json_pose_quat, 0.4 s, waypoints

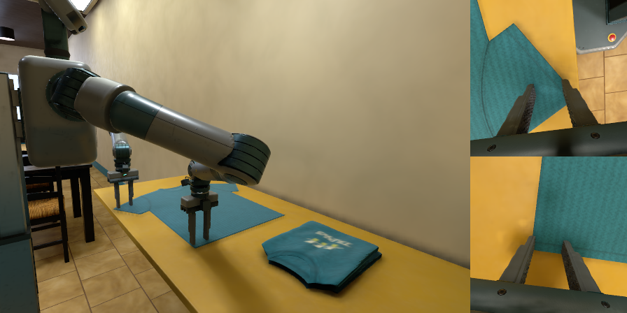R 410 -248 824, 0 0 -100, 100 0 0, 46. L 298 242 826, 0 0 -100, -100 1 0, 46. Base. Camera -56 -977 1293, 64 75 -18, 76 -64 3
{"right": {"position": [0.410, -0.248, 0.824], "rotation": [0.002, -0.708, -0.707, 0.001], "gripper": 0.046}, "left": {"position": [0.298, 0.242, 0.826], "rotation": [0.000, 0.704, -0.710, 0.000], "gripper": 0.046}, "base": [0.000, 0.000, 0.000]}

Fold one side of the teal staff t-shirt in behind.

{"right": {"position": [0.410, -0.248, 0.812], "rotation": [0.005, -0.706, -0.708, -0.001]}, "left": {"position": [0.298, 0.242, 0.814], "rotation": [0.000, 0.704, -0.710, 0.001]}, "base": [0.000, 0.000, -0.001]}
